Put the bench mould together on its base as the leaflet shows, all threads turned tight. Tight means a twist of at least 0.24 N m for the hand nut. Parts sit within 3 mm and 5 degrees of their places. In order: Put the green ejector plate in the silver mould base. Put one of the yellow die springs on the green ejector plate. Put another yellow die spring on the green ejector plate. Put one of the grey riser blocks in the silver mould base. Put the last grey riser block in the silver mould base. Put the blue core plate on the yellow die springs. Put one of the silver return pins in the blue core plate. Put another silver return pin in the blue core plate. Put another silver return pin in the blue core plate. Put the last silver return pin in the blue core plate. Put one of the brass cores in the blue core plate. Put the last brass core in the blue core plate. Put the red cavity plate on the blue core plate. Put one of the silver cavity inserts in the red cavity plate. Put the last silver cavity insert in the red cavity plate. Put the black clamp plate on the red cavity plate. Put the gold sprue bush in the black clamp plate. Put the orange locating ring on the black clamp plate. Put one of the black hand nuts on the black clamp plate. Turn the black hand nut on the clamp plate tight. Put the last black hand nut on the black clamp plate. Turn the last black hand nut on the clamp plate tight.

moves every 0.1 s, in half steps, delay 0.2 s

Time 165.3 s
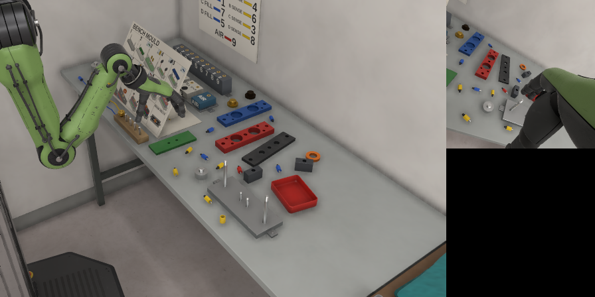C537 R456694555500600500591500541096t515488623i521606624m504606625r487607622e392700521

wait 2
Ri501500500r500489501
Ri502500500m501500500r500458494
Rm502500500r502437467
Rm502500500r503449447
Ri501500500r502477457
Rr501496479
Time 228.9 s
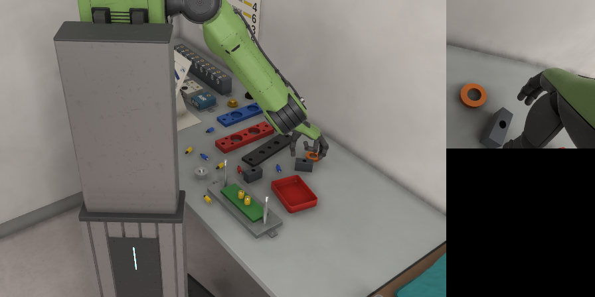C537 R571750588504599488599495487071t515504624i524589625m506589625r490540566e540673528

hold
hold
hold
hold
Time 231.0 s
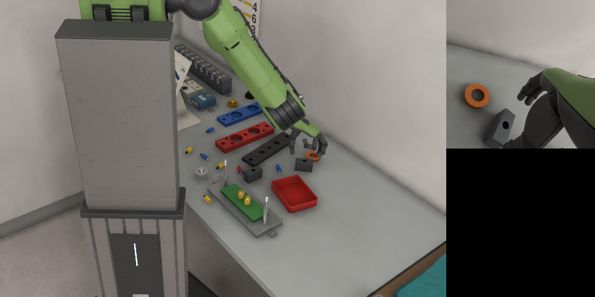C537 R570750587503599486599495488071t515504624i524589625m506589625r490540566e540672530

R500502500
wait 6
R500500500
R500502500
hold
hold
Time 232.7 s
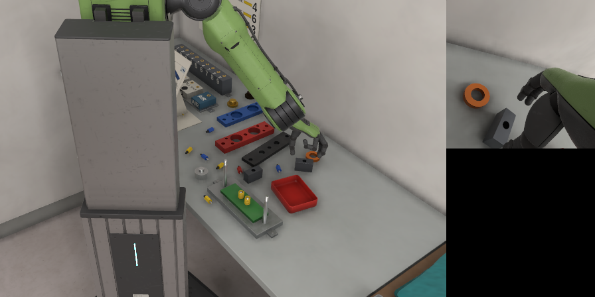C537 R570750587503599485599495487071t515504624i524589625m506589625r490540566e540673530

Re503504499
R498502499
hold
R500500500
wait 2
R500512500506500502500
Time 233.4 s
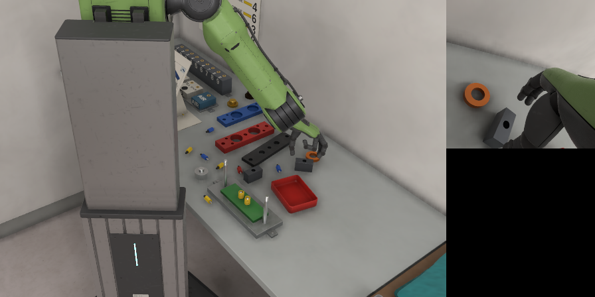C537 R570751587503599485599495488071t515504624i524589625m506589625r490540566e540673530

R501526498509500504500
R501532496509500504500
R501530498507500505500
R498526499
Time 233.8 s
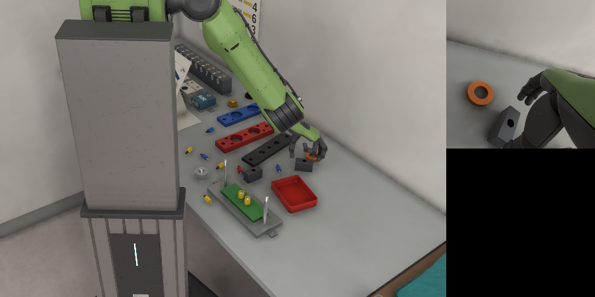C537 R571756587501600491599498487071t515504624i524589625m506589625r490540566e539674529

R499520502501502503500
R499510502
R500502500500500500500
hold
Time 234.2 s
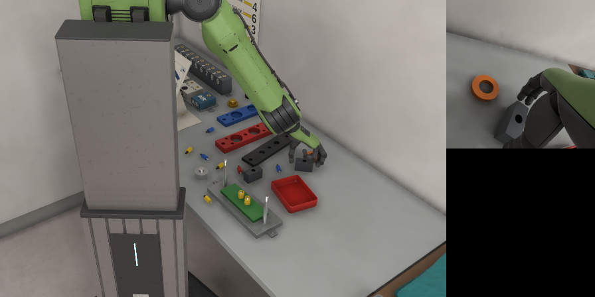C537 R570760587499600492599500486071t515504624i524589625m506589625r490540566e537676530

Rt500509500i500492500m500492500
Rt500513500i500488500m500488500
Ri500489500m500489500
Rt501510500i500497500m500497500r500500499
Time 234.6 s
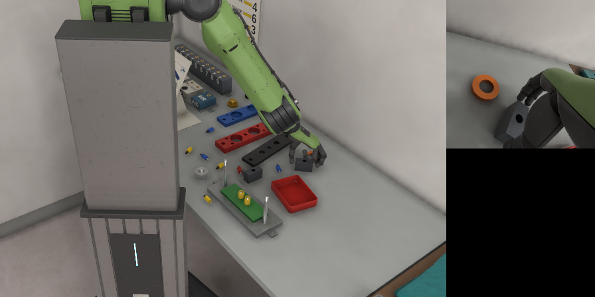C537 R570760587499600491599500487055t515511624i524581625m506581625r490540566e537675530

Rt502527496i499490499m500491498r500500497
Rt504543488i498482497m500483495
Rt504544486i498479496m499480494r500500497
Rt504547483i498474494m499475492r500500497
Rt504545484
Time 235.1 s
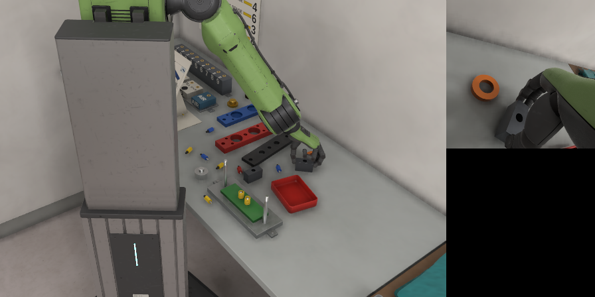C537 R570760587499600491599500487052t515514625i523581625m506581625r490540563e537675530

Rt503541486i499477495m500478493r500500497
Rt502535490i499481497m500482495r500501497
R497488501t501527494i499486498m500486497
R497466501500498496500t500519497i499490499m499490498r500501497
R490444505500490494500t500516498i499492499m499492499r500501498
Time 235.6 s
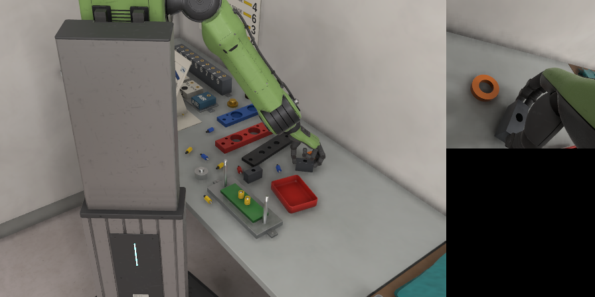C537 R570759587499600491599500487052t515514624i524580625m507581625r490541558e537675530

R476430508500480496500t500514499i499493500m500493499
R463430511499472497500t501517498i499492499m500491498r500501499
R457444516499468502500t502526495i499487498m500487497r500501500
R455460517499466504500t503538490i499481497m499481495
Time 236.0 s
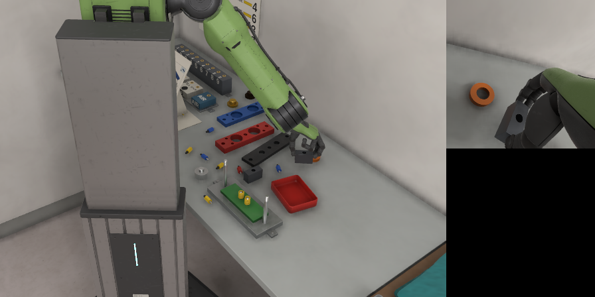C537 R567747588504600491600496497053t515512625i524581626m506581625r490542556e543668525

R455468517498464506500t504543487i498479496m499479494
R456474515498466506500i498478496
R456478515500466506500t503541488i498479496
R456482515500464506500t503537490i499481497m500481495
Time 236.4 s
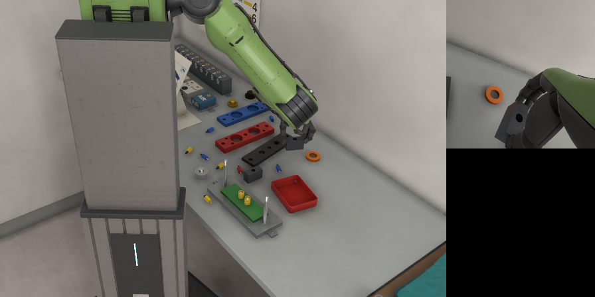C537 R557738592503600491597500526052t515514625i523580625m506580625r490543556e546664521

R456484515498464506500t502532492i499484497m500484496
R457486516498466506500t502526495i499487498m500487497
R458488514499466504500t501522497i499489499m500489498
R458490514499466504500t501519497i499490499m500490498
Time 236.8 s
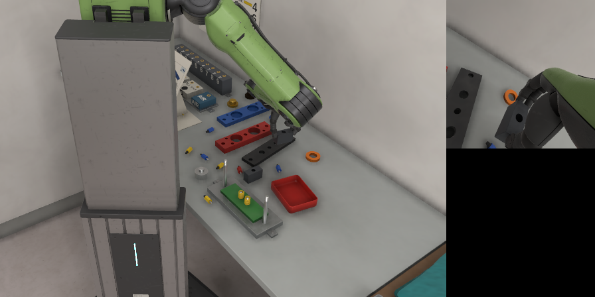C537 R549735595501600491588503548052t515513625i524580625m506580625r490543556e547662519

R458492514500464504500t501518497i499491499m500491498
R458492514501464503500t501519497
R457492511499464502500t502527495i499487498m499487497
R456492513502466501500t503537491i499481497m499481495
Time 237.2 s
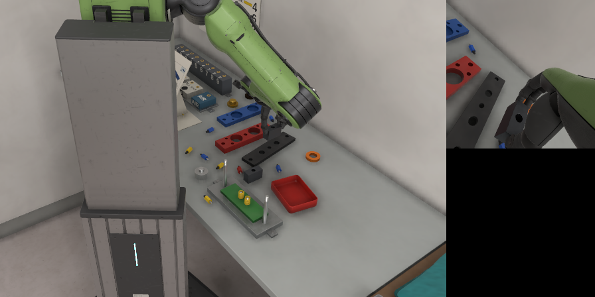C537 R540732599502600490569506572053t515513624i524580625m507580625r490543556e546662518

R456492513502466501500t503540489i498480496m499480494
R454492512503466499500
R454494512503464499500t503538489
R453498511505466498500t503536491i499482497m500482495
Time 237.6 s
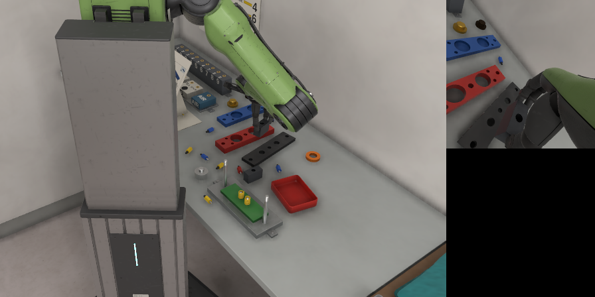C537 R532731601504600492551505586052t515513625i524580625m506580625r490543556e542665516

R453498511505470498500t503533492i499483497m500484495
R457500511503476497500t502529494i499485498m500486497
R467502508503482497500t502525495i499488498m499488497
R479502505503488499500t501523496i499489499m499489498
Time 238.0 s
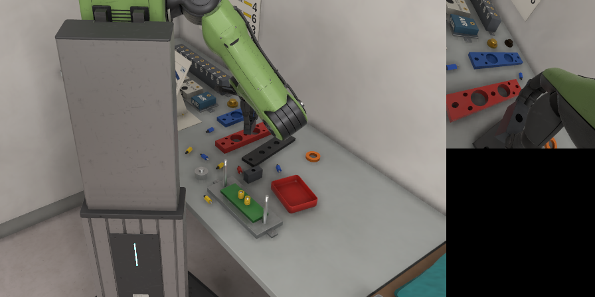C537 R521731605508600496527502596052t515513625i524580625m507580625r490543556e534670513

Rt501520497i499490499m499490498
hold
Rt501525496i499487499m500487497
Rt502532493i499484498m500484496
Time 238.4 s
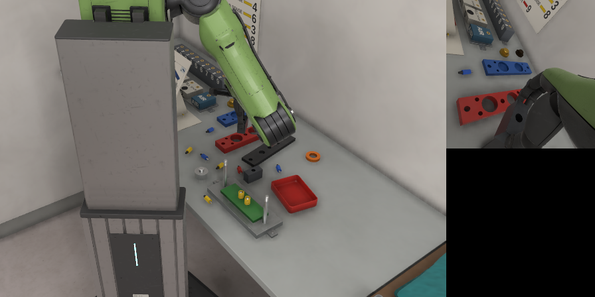C537 R519732605509600498521500598053t515513625i524580626m506580626r490543556e532672513

Rt503536491i499482497m500482495
Rt503537491
R497498497t502536491
Rt502534492i498483497m499483495
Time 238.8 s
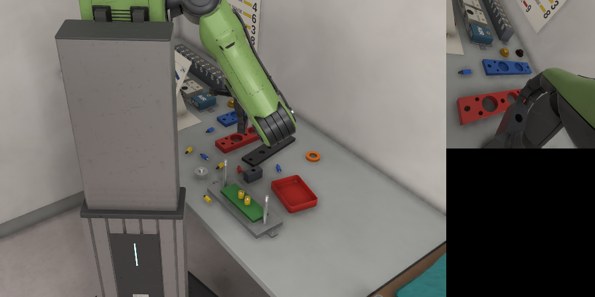C537 R519732605509600498522500598052t515513625i524580626m507580626r490543556e532672513

Rt502532493i498484498m499484496
Rt502530494i498486498m499486496
Rt502528495
Rt502526495i499487498m500487497
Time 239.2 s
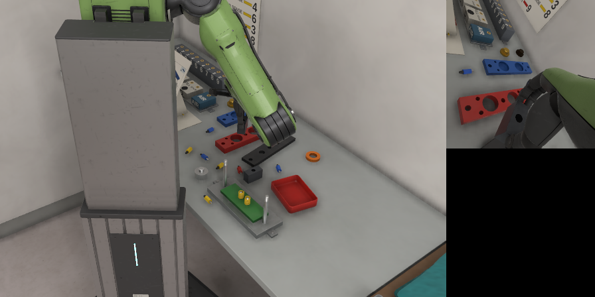C537 R518732605508600498521500598052t515513625i523580626m506580625r490543556e532672512

R498488499e500490500
R498476499e500478500
R498468499t501528495i499486498e500470500
R498474499t501529494m499486496e500474500
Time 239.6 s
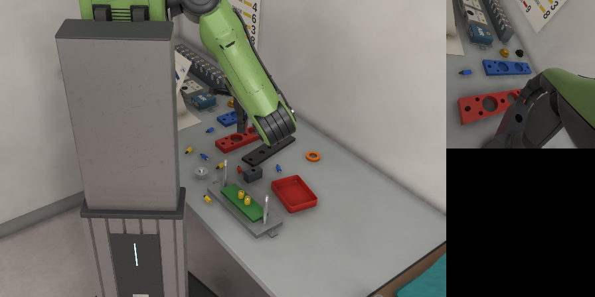C537 R518729605508600498521500598052t515513625i524580626m506580625r490543556e532670512

hold
hold
R500498500
hold
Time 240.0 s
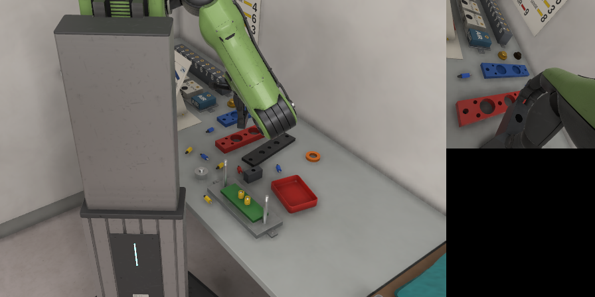C537 R518726605508600498522500598052t515513625i524580626m506580625r490543556e532667512

hold
B500500498
B503500490
B506500476
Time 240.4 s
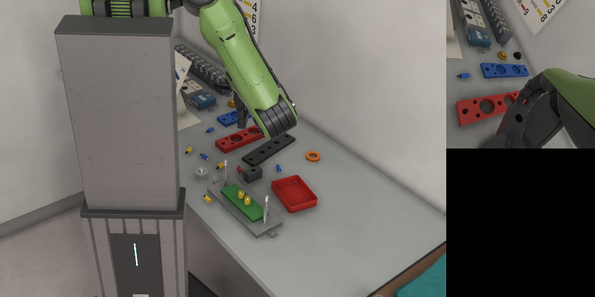C537 R519726605508600498522500598052t515513625i524580626m506580625r490543556e532667512

R500498500 B510500460
B513499447
R501498498 B516499438
B518499433
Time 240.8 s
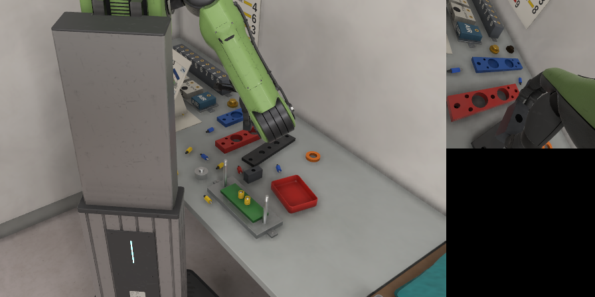C537 R528726599508600497535500594052t515513625i524580626m506580625r490543556e530666507

B518499430
B518499430
B517499434
B515499441
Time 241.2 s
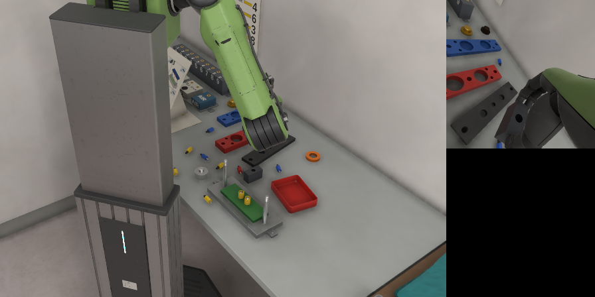C537 R540726589507600495551500586052t515513625i524580626m506580625r490543556e524666497

B513499451
B509500465
B505500480
B500500491
